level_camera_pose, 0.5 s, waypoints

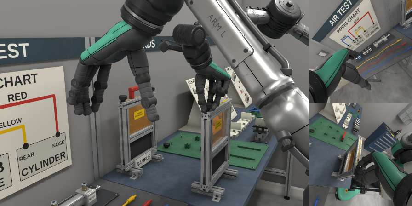R 149 188 805, 1 100 0, 72 -1 69, 17, tips 15 25 125, 24 58 126, 6 56 125, -10 43 56, -22 42 50. L -55 106 440, 0 100 0, 85 0 -52, 96, tips 15 12 123, 21 -106 124, 4 -106 125, -13 -107 122, -28 -104 102. Base. Camera 465, 0 21 98, 100 2 0
R537547451501600500572499569017t500500500i500500500m500500500r500500500l500500500 L486526360500600500585500448096t500500500i500500500m500500500r500500500l500500500 B500500500

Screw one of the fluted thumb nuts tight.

R537547451500600501589500546003t502510498i499494498m500496498r500499500l500500501
